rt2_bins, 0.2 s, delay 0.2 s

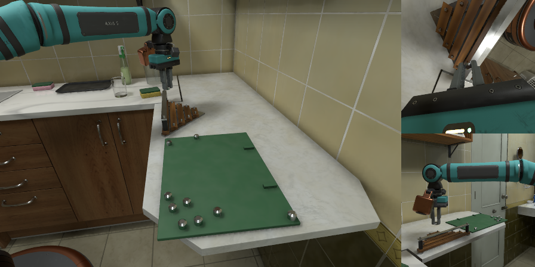R 738 200 1025, 0 -1 -100, -95 -31 0, 16. Camera 424 -580 1270, 44 75 -49, 85 -52 -3

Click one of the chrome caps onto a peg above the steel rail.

0 132 148 128 128 128 128 255
